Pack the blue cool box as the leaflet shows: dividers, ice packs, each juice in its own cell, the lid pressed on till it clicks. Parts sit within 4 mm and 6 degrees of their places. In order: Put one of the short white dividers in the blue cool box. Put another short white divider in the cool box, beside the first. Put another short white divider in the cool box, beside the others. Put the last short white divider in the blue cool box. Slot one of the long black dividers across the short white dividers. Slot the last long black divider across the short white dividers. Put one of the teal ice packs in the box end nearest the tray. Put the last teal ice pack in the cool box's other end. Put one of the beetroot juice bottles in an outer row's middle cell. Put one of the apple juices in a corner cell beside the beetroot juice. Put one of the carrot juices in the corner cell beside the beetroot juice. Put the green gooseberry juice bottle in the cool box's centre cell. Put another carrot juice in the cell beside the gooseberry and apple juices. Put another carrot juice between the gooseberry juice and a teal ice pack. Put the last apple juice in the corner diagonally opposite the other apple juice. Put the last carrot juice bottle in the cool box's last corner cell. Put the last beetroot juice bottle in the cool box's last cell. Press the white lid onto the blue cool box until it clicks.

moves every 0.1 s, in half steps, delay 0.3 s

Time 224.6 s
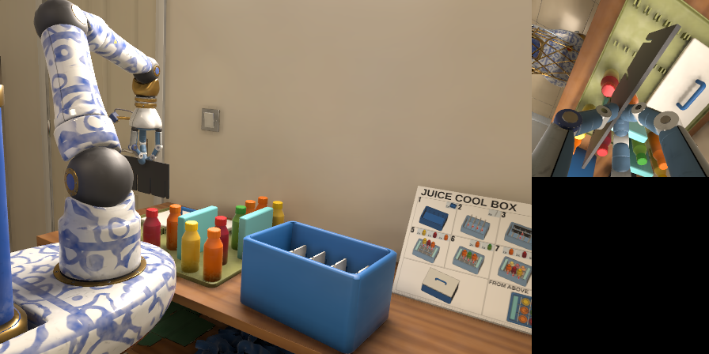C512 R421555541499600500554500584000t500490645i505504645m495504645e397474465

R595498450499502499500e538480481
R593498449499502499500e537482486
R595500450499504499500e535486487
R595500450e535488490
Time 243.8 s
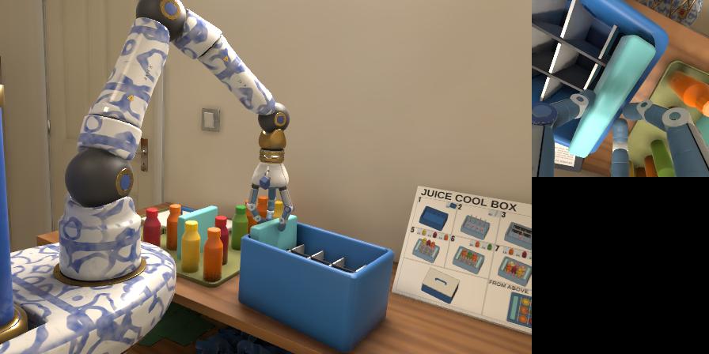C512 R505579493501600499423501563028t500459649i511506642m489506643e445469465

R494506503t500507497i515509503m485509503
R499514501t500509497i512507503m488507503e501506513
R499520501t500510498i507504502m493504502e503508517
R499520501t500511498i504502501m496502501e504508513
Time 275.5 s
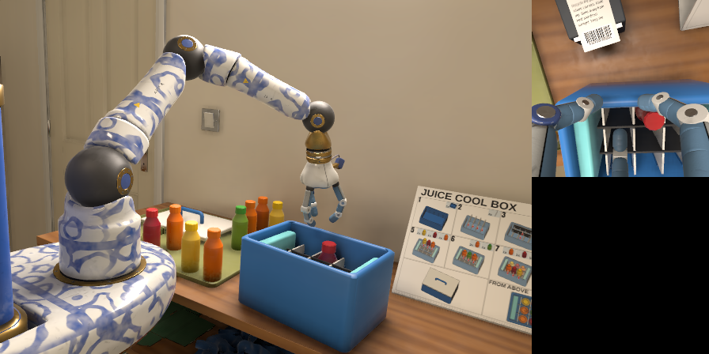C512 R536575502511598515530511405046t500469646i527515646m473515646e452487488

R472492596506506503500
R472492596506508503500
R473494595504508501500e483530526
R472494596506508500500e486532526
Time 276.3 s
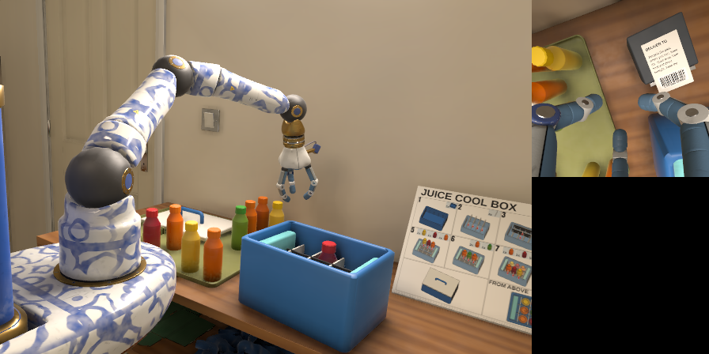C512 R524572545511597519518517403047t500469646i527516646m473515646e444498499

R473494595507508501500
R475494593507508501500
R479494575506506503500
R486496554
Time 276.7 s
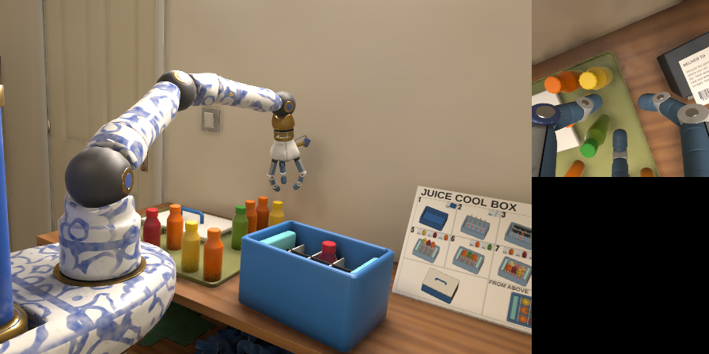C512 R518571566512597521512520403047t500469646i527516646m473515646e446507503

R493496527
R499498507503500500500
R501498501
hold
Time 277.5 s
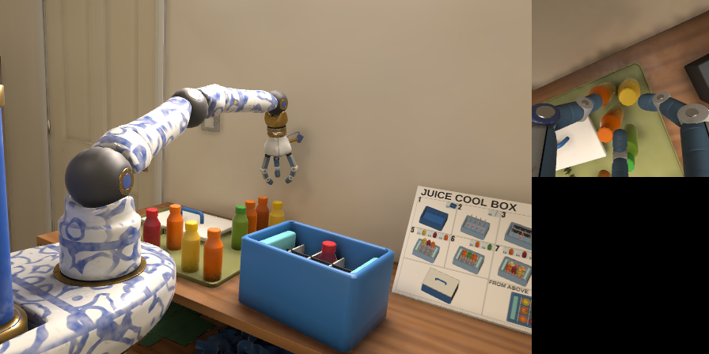C512 R515570579511597523509522403047t500469646i527516646m473515646e452514505

R501562499
R501554499e490524510
R500544500t500502500i498499500m502499500
R500538500t500503499i496498499m504498499
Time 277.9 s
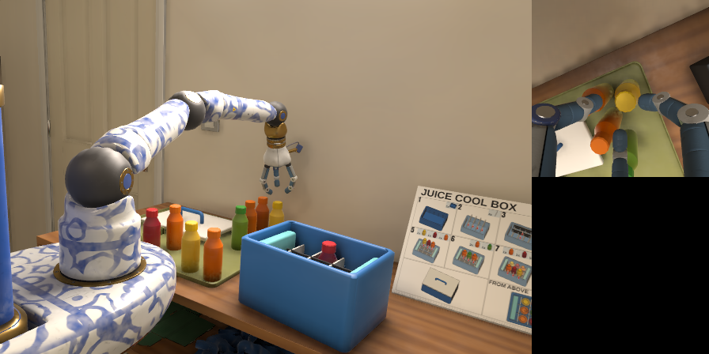C512 R515582579511597523509522403047t500469646i527516646m473515646e450517506

R501532499t500511496i487493495m514493495
R501518499t500502500i498499500m502499500
R500506500t500507498i491495497m509495497
Rt500495503i505503503m494504503
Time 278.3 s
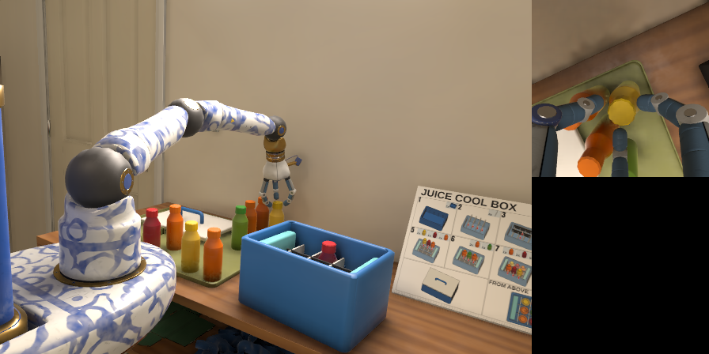C512 R515590579511597523509522403036t500473645i522513645m478513645e449521508

Rt500496502i504502502m496502502
Rt500507498i491495497m508495497
Rt500521491i475486487m524486487
Rt500527486i468482479m531482479
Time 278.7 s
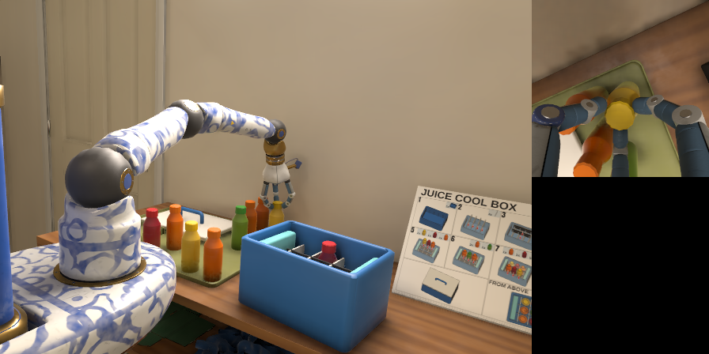C512 R515591579511597523509522403038t500472647i523513646m477513646e449521508

Ri471483480
Rt500523488m528484481
hold
hold
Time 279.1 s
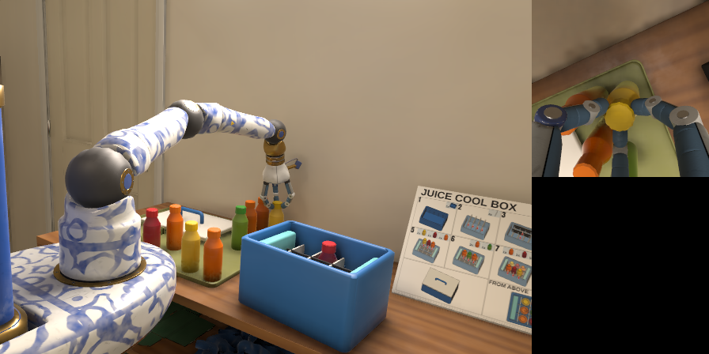C512 R515591579511597523509522403028t500477645i518511645m482510644e449522508

R500476500
R500450500
R500428497501502499500
R499412499504502499500
R499400499506500497500
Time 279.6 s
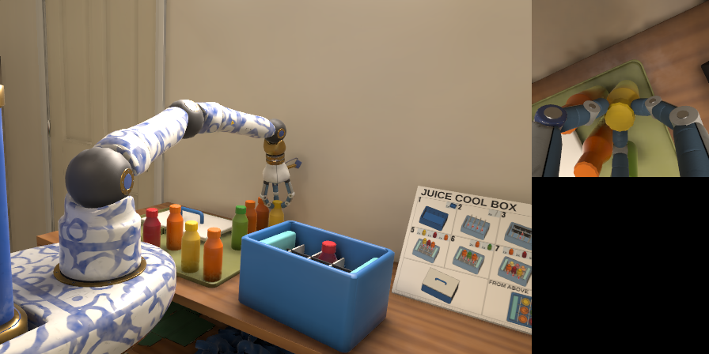C512 R515588579511597523509522403028t500477645i518511645m482511644e450519507

R500394497506498497500
R500392497506498497500
R501398487e506468483
R508422455501496499500e484456482
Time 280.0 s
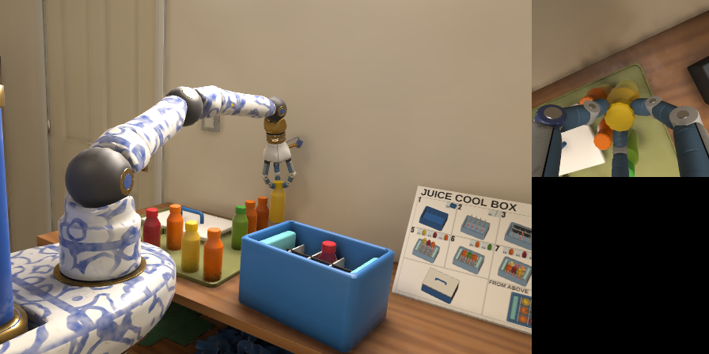C512 R515568579513596526509525404028t500477645i518511645m482511644e449510504

R514454424500492500500
R518476402499492499500
R519492395497492500500
R518500394496490501500
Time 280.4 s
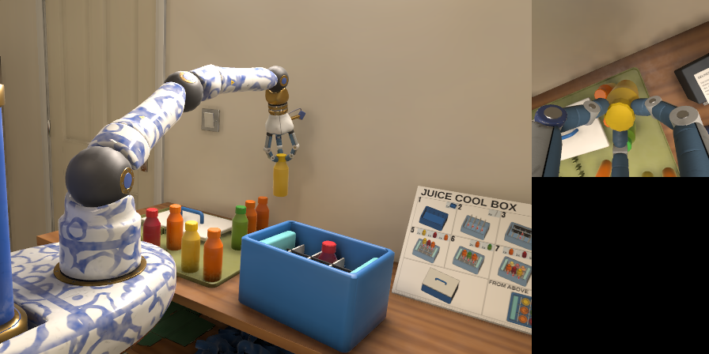C512 R516549572514595529512528405028t500477645i518511645m482511644e446499499

R521500394494490500500
R521498394494490500500
R519498392496490501500
R521500391496490501500e506468466
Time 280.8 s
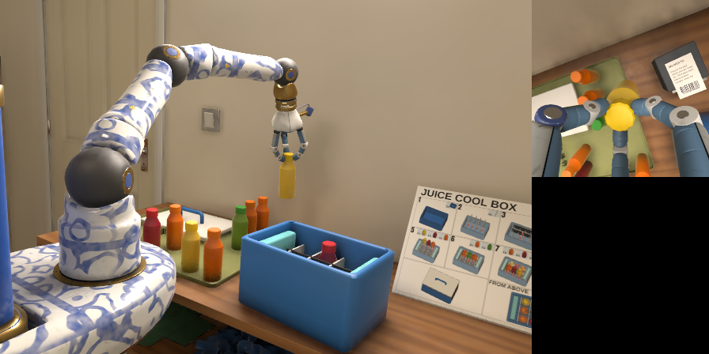C512 R520547549511595529519527406028t500477645i518511645m482511644e441487491

R521498391496490501500
R519498392496490501500
R521498391494490500500
R522498392494490500500
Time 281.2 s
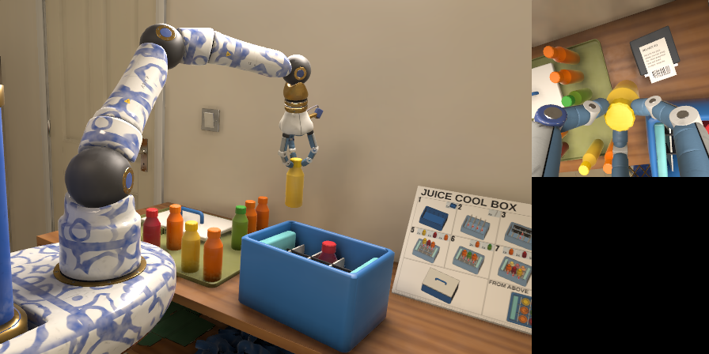C512 R524547525508596528526525407028t500477645i518511645m482511644e442479482

R519500398496490501500
R515500417497492503500
R511498441497494503500
R506498469
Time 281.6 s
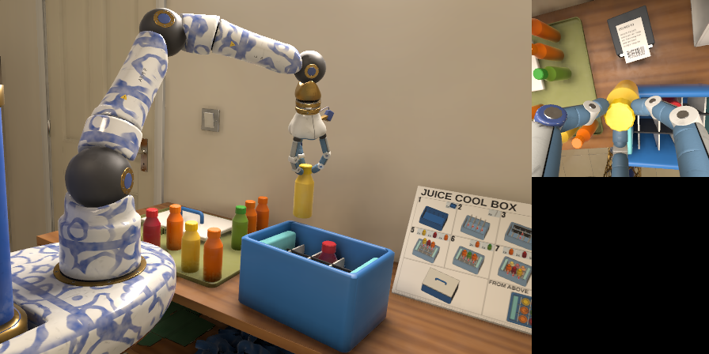C512 R528547501506596527533523409028t500477645i518511645m482511644e445473473

R501498490
hold
hold
R503516503496500499500t500522489i472482480m529484481e501512518
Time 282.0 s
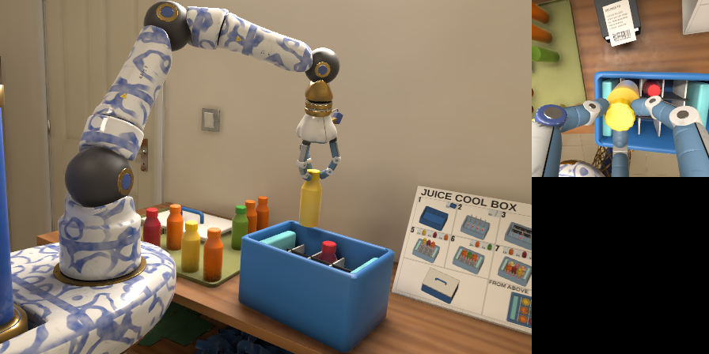C512 R530547490503597526537523410028t500477645i518511645m482511644e448472470

R504536504492500500500
R504554504
R501562499
R500552497
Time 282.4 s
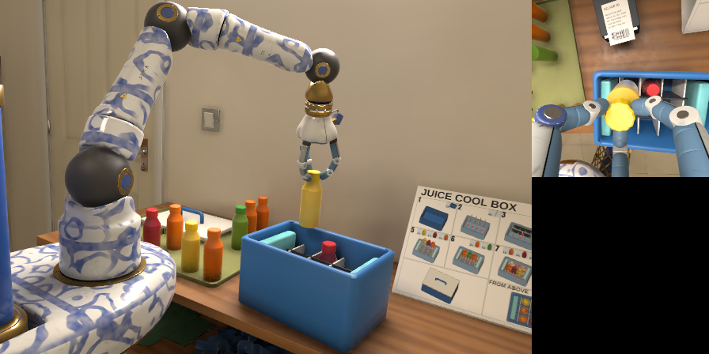C512 R530550491504597523536521409028t500477645i519511645m482511644e448475474

R499536501
R500528500
R500524497
R500512497
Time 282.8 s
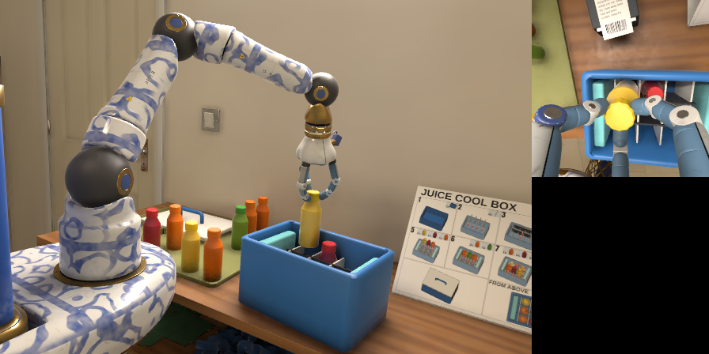C512 R531562491503598522536519409027t500477645i519511645m482511644e451477476

hold
R499498501
hold
hold
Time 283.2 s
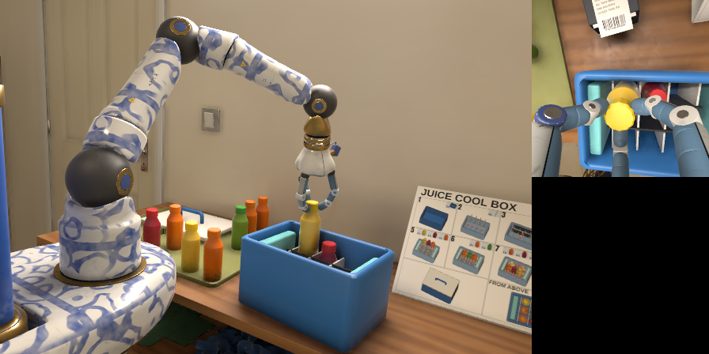C512 R531567491503598522536519409027t500477645i519511645m482511644e452478477

hold
R500522500
R500548500
R501564499
R500570497e523528523
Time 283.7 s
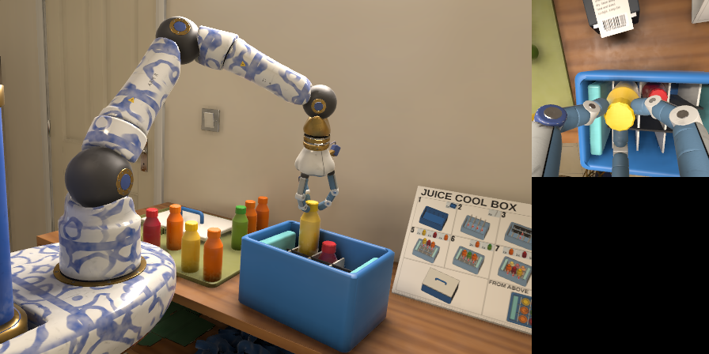C512 R531567491503597522536519409027t500477645i519511645m482511644e452479478

R499562499500500500500
R499548499
R499532499
R499520499t500517492i478486486m522487486
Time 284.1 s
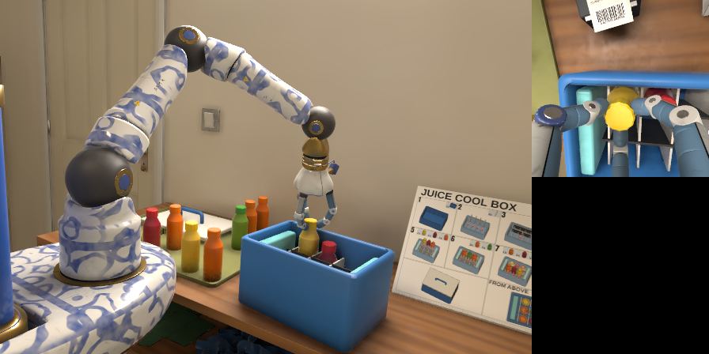C512 R531582491503598522536519409027t500477645i519511645m482511644e457484482

R500508500t500506498i492495497m508495497
R500500500t500499500i501500500m499500500
hold
R499500501
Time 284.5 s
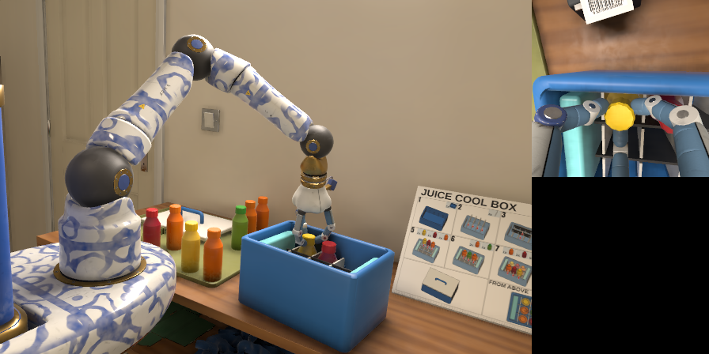C512 R531589491503598522536519409028t500477645i519511645m482511644e459486483

Rm501500500
hold
hold
R500478500i498499499m501499499
R496456501
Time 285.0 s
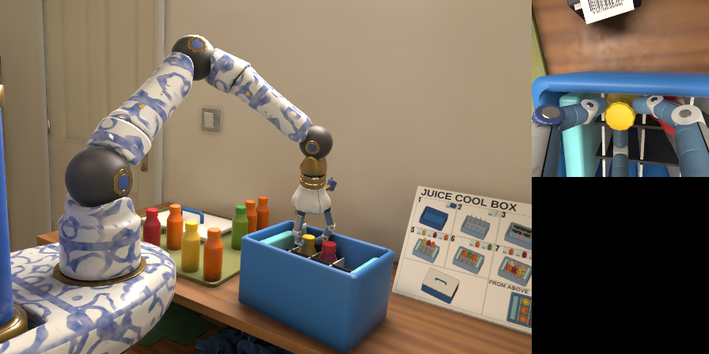C512 R531589491503598522536519409032t500475645i521512645m480512645e458486483

R476444504
R453444507499500499500t500498501i503502501m496502501
R425460513497498497500t500495501i506504502m493504502e422460479
R404478517497498497500t500494501i506504502m493504502e409460475
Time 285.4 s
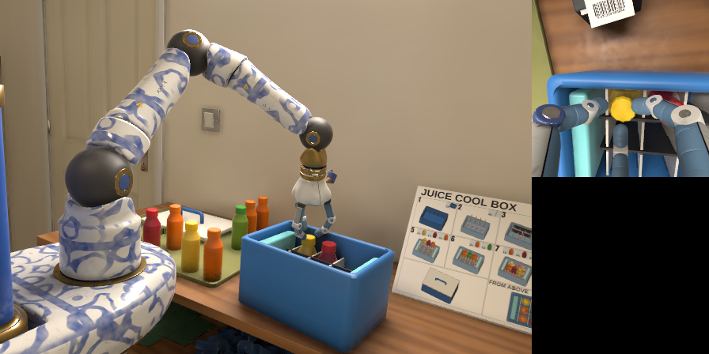C512 R528581491503597522536519409030t500476645i520511644m481511644e454482481

R394486519496498496500t500495501i505503501e407462466
R393486517494498497500m497501501
R393486517494498497500
R393488520496498496500
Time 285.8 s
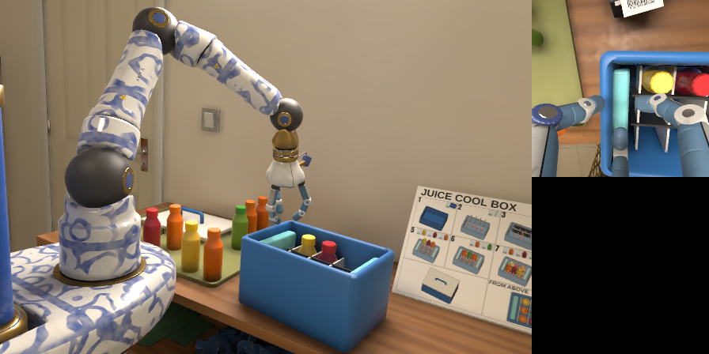C512 R509574495507598520538516409043t500470646i526515646m475515646e435472474

R393488520496498496500e408490456
R397488519494498497500e405504468
R414490516496498499500e418512478
R438492512e439512485
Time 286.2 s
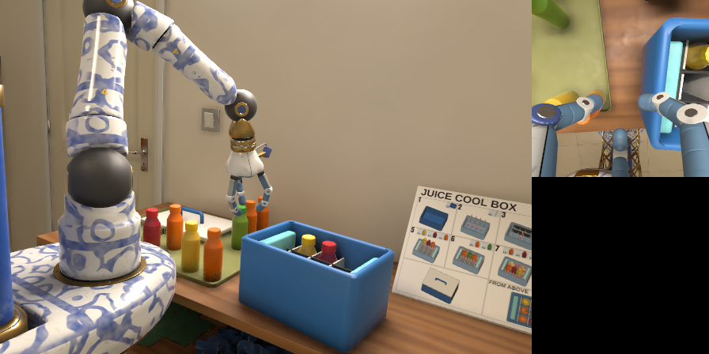C512 R486571499510598518540512409046t500469647i527516647m473515647e415467462

R467496504e467506493
Re490502499
hold
hold
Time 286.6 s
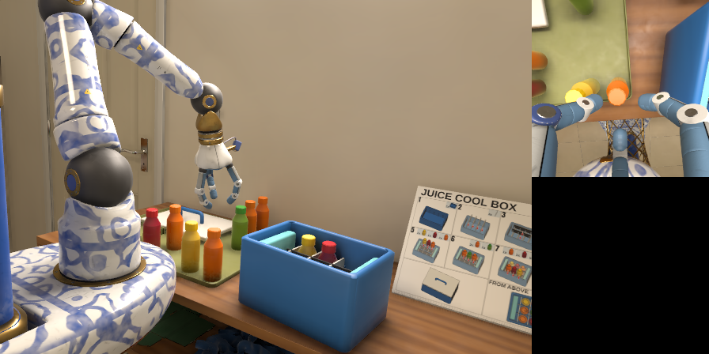C512 R472570501511598516541510409046t500469647i527516647m473515647e401469459

R499520501499500499500
R497542503
R499556504
R499558501
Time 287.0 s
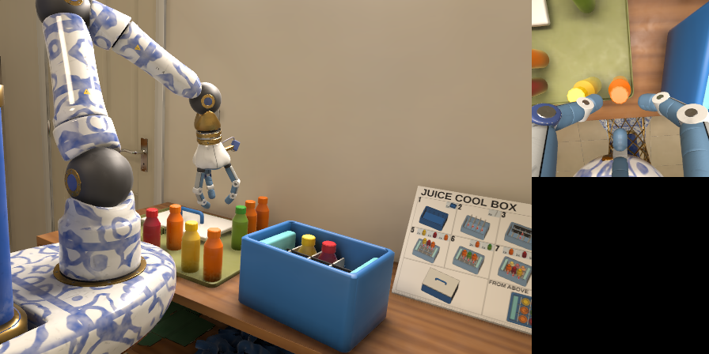C512 R471571501511598515541510409046t500469647i527516647m473515647e401470459

R499550501
R499542501t500502500i498499500m502499500
R500536500t500504499i495497499m506497498
R501532499t500502500i498499500m502499500
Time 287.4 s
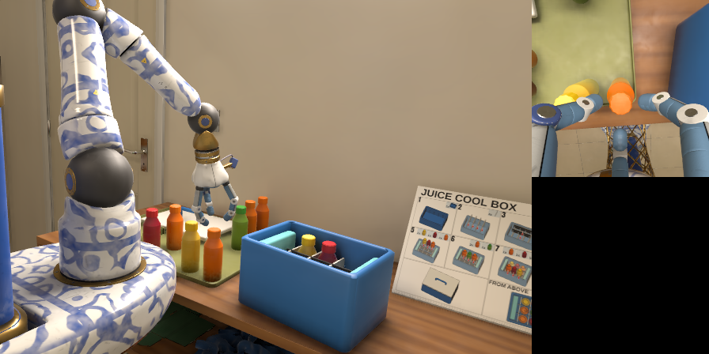C512 R471584502511598515541509409046t500469647i527516647m473515647e407470465

R499518499
R500504500
hold
Rt500502500i498499500m503499500
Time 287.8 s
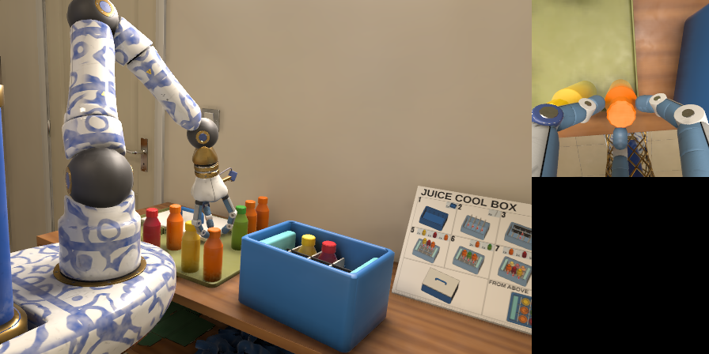C512 R471590502512598515541509409040t500471646i524514646m476514647e411471469

R500500500t500505500i496498500m505497500
hold
Rt500505500i496498500m505497500
Rt500505500i501500500m501500500
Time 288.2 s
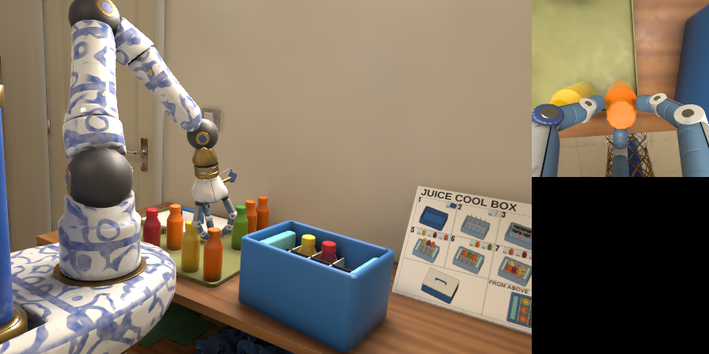C512 R471590502511598515541509409037t500474646i523513646m478513647e411471469

Rt500501500i499500500m502499499
Rt500509496i486492494m514492493
Rt500519490i473484485m526484484
Rt500526485i466480476m534480475
Ri467481477m533482477
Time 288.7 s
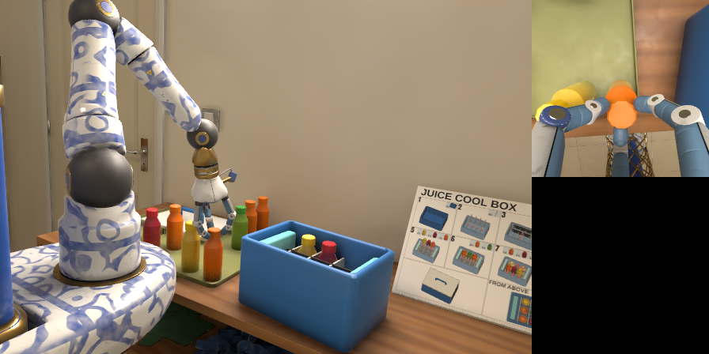C512 R471590502511598515541509409030t500478647i521512647m480511647e411471469

hold
Rm532482477
hold
R500494500
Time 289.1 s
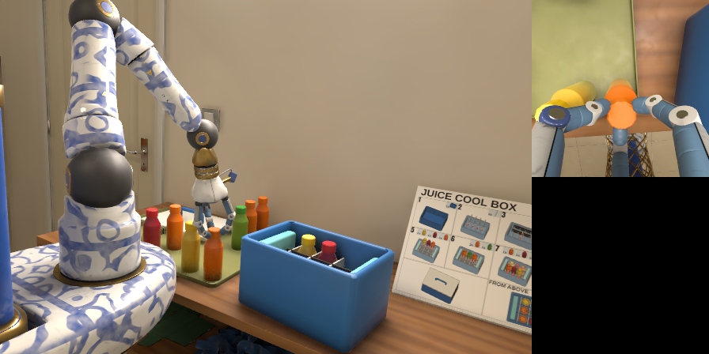C512 R471591502511598515541509409027t500479645i520512646m482511646e411471469

R500476500
R500454500
R499432499
R499418499
R500406500
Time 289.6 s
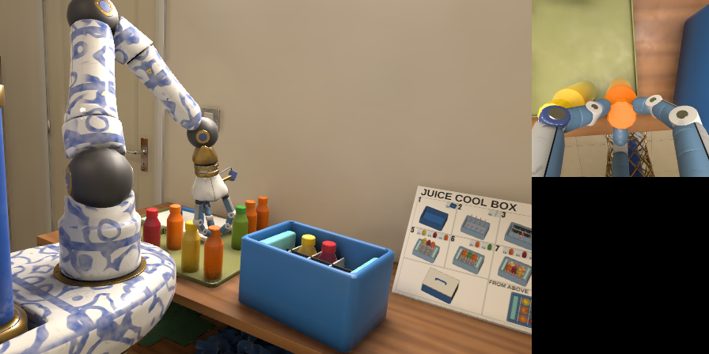C512 R471587502511598515541509409027t500480645i520512646m482511646e409470465

R500398500
R503394500
R510398499
R538422487
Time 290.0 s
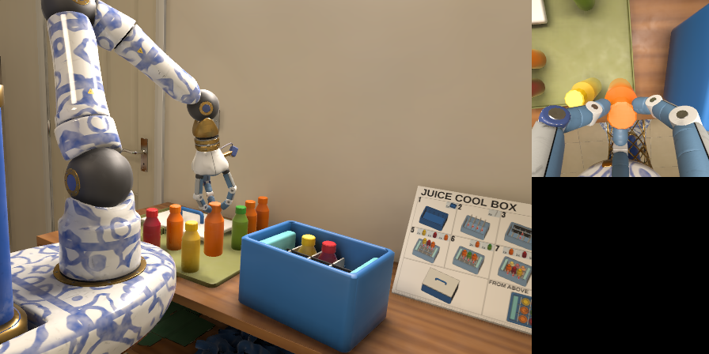C512 R471568502512598516541510409027t500480645i520512646m482511646e399469455

R569448476
R593474469499502501500
R599490466e592472493
R600496464e598474481
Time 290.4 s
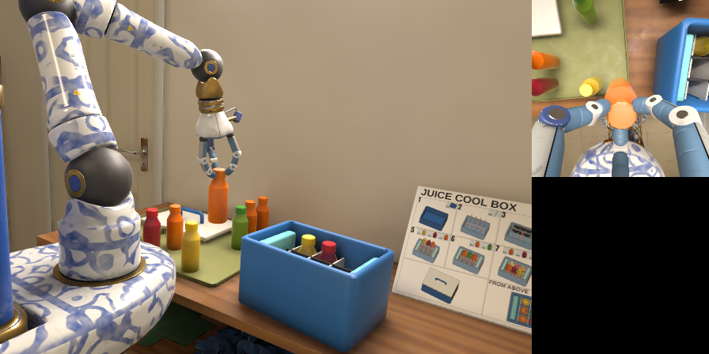C512 R477549500512598515541509409027t500480645i520512646m482511646e401468454

R599500466501502499500e598480478
R597498467500504497500e585490488
R593496469e564506524
R595498470500502497500e557518554
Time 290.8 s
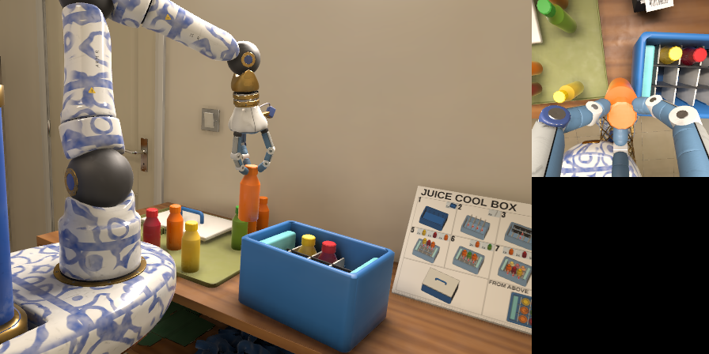C512 R498547492510598515540510409027t500480645i520512646m482511646e422462451

R599500469e562526562
R602500466t500524487i467482476m532482477
R600500464500502497500
R600500464
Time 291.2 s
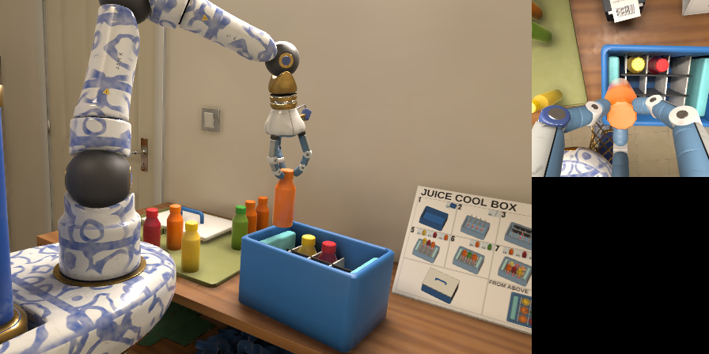C512 R519546485511598515538509408027t500480645i520512646m482511646e437465460

R597500467501502499500
R582502471
R561502479
R534500489
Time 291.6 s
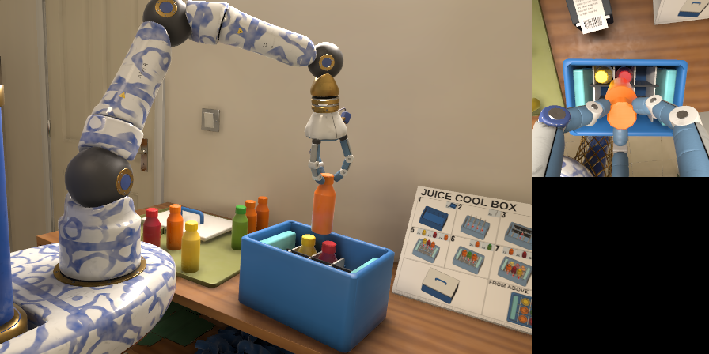C512 R541546477511598514537509407027t500480645i520512646m482511646e456474468

R513498496
hold
hold
R500518503497502500500
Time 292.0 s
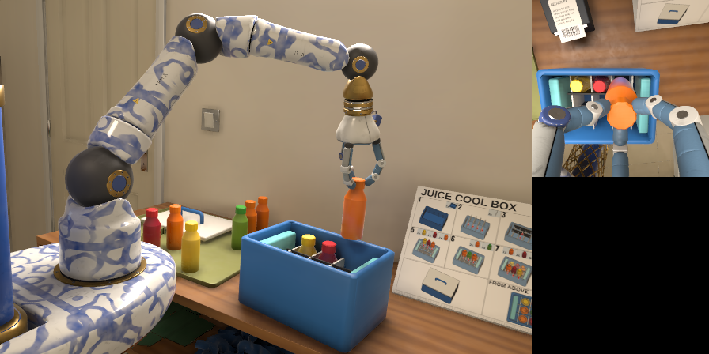C512 R553546473511598515536510407027t500480645i520512646m482511646e464478468

R501538501493502501500
R500554500
R500562500
R499550499e507514516
